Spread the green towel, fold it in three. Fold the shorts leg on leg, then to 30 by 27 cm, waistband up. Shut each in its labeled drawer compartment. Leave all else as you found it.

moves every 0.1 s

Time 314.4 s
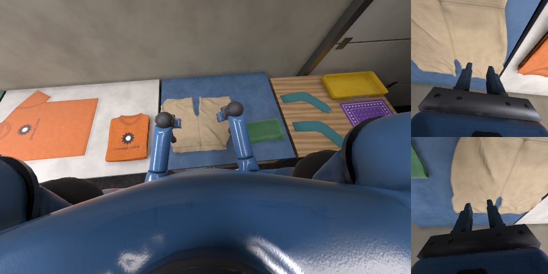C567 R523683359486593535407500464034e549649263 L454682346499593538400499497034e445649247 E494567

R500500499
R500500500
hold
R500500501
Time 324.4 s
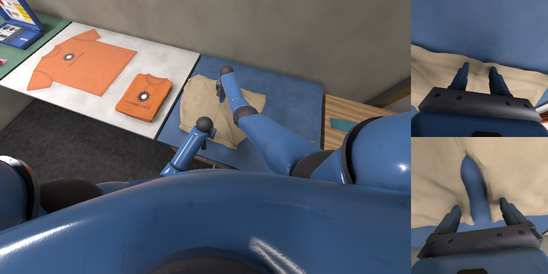C567 R531689417510595530405501531088e539618322 L502690334508597521405501532046e453648256 E494567

L500501500
R501501499 L500501500
R501501500500500501490 L500501500500500500495
R500501500
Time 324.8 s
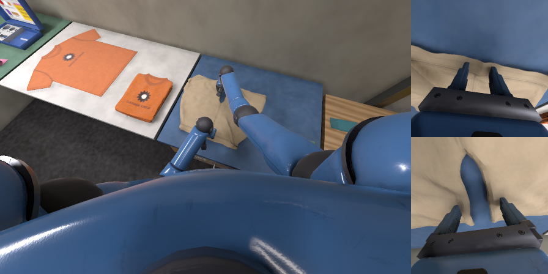C567 R532690417510595530405500531088e539618323 L502690334508597521405501532046e454648256 E494567

R500501500500500500500
L500501500
hold
R500500500 L500501500
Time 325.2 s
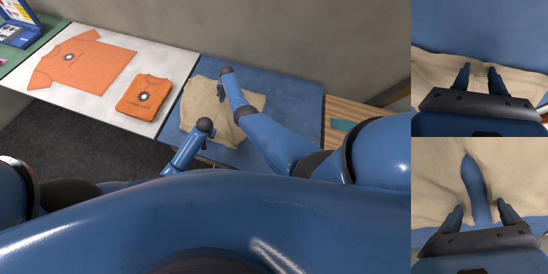C567 R532690417510595530405500531078e539618323 L502691334508597521405501532041e453648256 E494567

R500501500500500500492 L501501500500500500497
hold
R500501501 L500501500
hold
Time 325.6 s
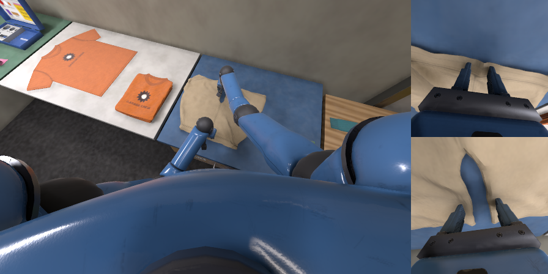C567 R532690417510595530405500531070e539617323 L503691334508597521405501532038e454648256 E494567

R500500500500500500490 L500501500500500500496
R500500500500500500490
R500501500500500500503 L500502500
R500501501
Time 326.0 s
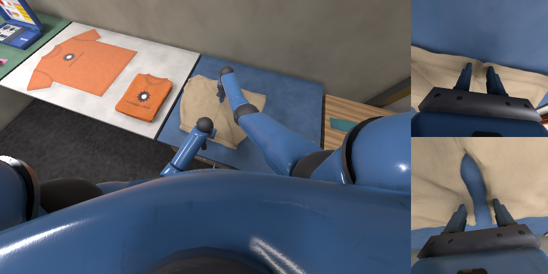C567 R532691418510595530405500531060e539617324 L503691334508597521405501532035e454648257 E494567

R500501501500500500493 L500502500500500501496
R500501500
hold
R500502500
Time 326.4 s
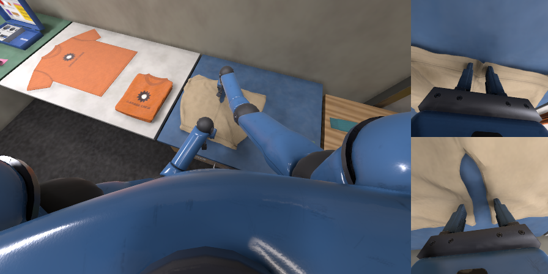C567 R532691418510595530405500532063e539617324 L503691334507597521405500532031e454648257 E494567

hold
hold
R501502501500500500490 L500502500500500500496
R501502501500500500490
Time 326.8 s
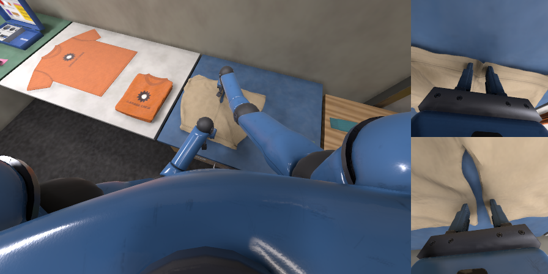C567 R532691418510595530405500531044e539616324 L503691334507597521405500532031e454648257 E494567

hold
R500502500
hold
hold
R500503500500500500493 L500502501500500500496
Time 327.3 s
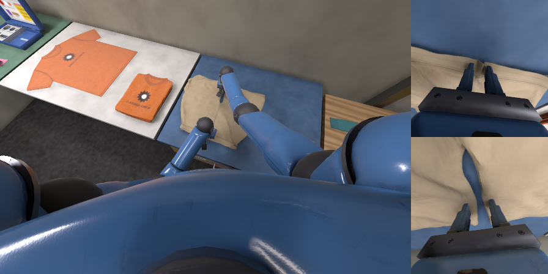C567 R532691418510595530405500532044e539616324 L503691334507597521405500532027e454648257 E494567

hold
R500502500
R500502500500500500504
hold
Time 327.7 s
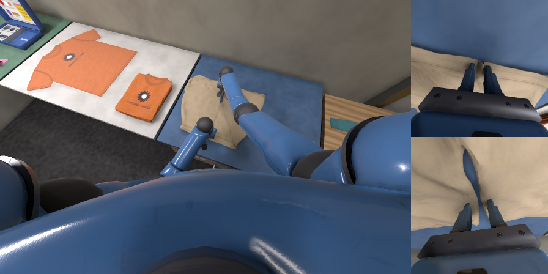C567 R532691418510595530405500532037e539616324 L503691334507597521405500532024e454648257 E494567

R501503500
R501503500499500500490 L500503500500500500496
R500503500499500500490
R500502500500500500490 L499502500
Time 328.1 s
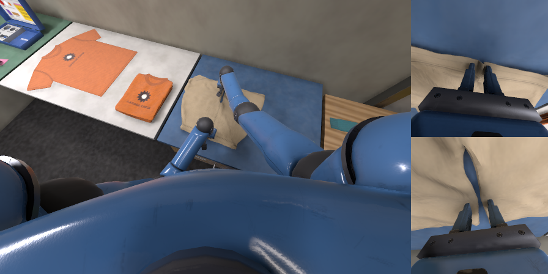C567 R532691418510595529405500532038e539616325 L503691334508597521405500532024e454648257 E494567

hold
R500503500
hold
R501503500500500500491 L500502501500500500496
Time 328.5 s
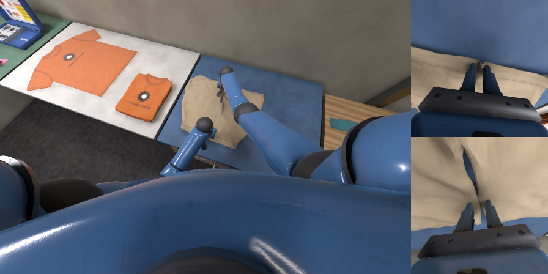C567 R532691418510595530405500532028e539616325 L503691334508597521405500532020e454648257 E494567

hold
hold
hold
R500503500
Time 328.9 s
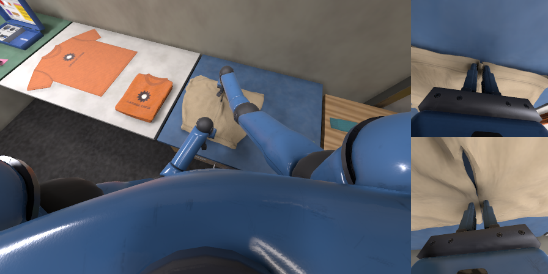C567 R532691418510595530405500532020e539616325 L503691334508597521405500532016e454648257 E494567

hold
R500503500500500500490 L500503500499500500496
hold
L500502500500500500500
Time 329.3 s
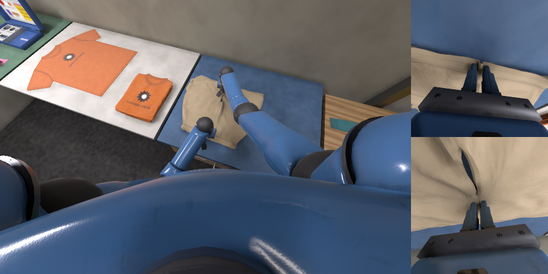C567 R532691419510595530405500532011e539616325 L503691334508598521405501532016e454648257 E494567

hold
hold
hold
R500503500499500500495 L500502501500500500494
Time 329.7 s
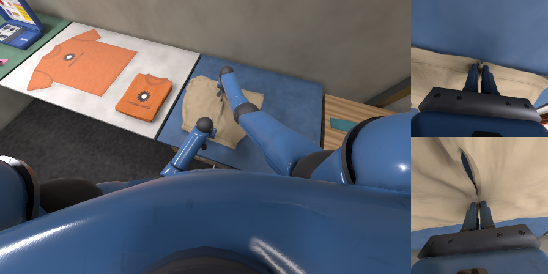C567 R532691418510595530405500532011e539616325 L503691334508597521405500532009e454648257 E494567

R500503500499500500495 L500502501500500500494
R501503499500500500495 L500503500
hold
hold
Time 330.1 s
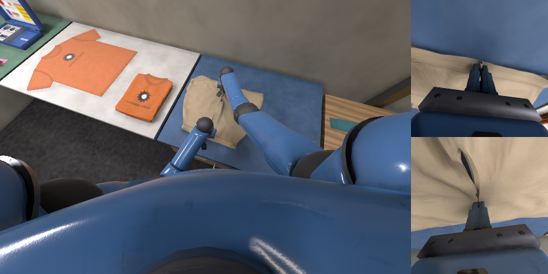C567 R532691418510595530405500532002e539616325 L503691334508597521405500532008e454648257 E494567

R500503500500500500495 L500502500
hold
R500504500
hold
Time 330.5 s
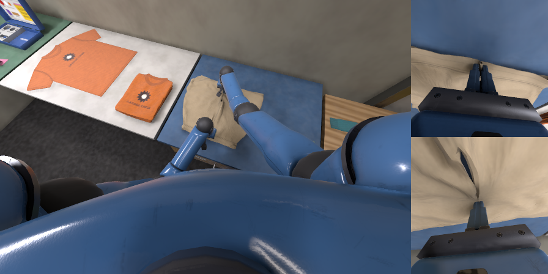C567 R532691419510595530405500532000e539616325 L502691334508597522405500532008e454648257 E494567

hold
R500503499 L500503500
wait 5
L500502500
hold
hold
L500503500
hold
